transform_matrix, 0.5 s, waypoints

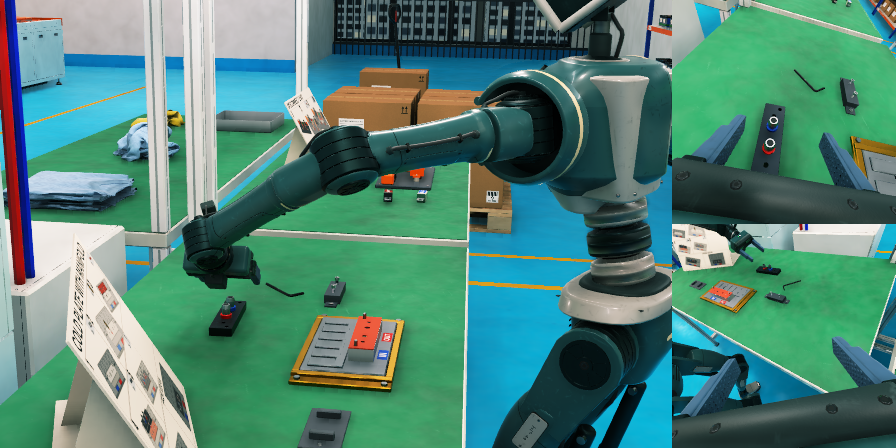R 365 -287 270, 29 77 -57, 94 -35 0, 110. L 530 396 102, 43 -71 -56, -86 -51 0, 88. Base. Camera -585 1526 626, 59 -76 -26, -79 -61 2
right matrix: 0.202 0.936 0.289 0.365 0.535 -0.353 0.768 -0.287 0.821 0.000 -0.571 0.270; gripper: 0.110
left matrix: 0.287 -0.858 0.426 0.530 -0.477 -0.514 -0.714 0.396 0.831 0.002 -0.556 0.102; gripper: 0.088
base: 0.000 0.000 0.000

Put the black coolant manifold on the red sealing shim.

right matrix: 0.202 0.936 0.289 0.365 0.534 -0.352 0.769 -0.287 0.821 -0.001 -0.571 0.270
left matrix: 0.312 -0.835 0.454 0.545 -0.477 -0.550 -0.685 0.390 0.821 -0.003 -0.570 0.066
